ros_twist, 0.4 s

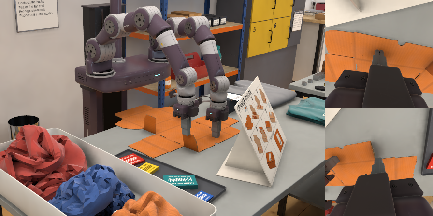R 519 -141 83, 1 6 -100, 0 -100 -6, 0. L 521 54 15, 0 0 -100, 0 -100 0, 0. Base. Camera 1485 -1306 731, -64 68 -34, 72 69 3

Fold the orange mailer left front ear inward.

right_twist: {linear: {x: 0.001, y: 0.123, z: -0.044}, angular: {x: -0.10, y: 0.00, z: 0.01}}
right_gripper: {position: 0.000}
left_twist: {linear: {x: 0.001, y: 0.002, z: -0.001}, angular: {x: 0.00, y: 0.00, z: 0.00}}
left_gripper: {position: 0.005}
cmd_vel: {linear: {x: 0.000, y: 0.000}, angular: {z: 0.000}}
